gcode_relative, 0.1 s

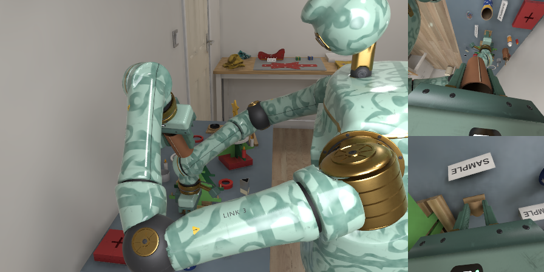R 496 -134 775, 0 -1 -100, -12 99 -1, 29. L 439 43 1142, -1 -58 -81, 100 0 -1, 45. Base. Camera 126 733 1484, 32 -86 -40, -94 -33 -4

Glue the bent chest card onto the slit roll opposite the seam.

T1 G91 G1 X10.7 Y16.4 Z1.7 A0.0 B0.0 C0.0 S27.2
T2 G91 G1 X0.0 Y0.0 Z0.0 A0.0 B0.0 C0.0 S42.4
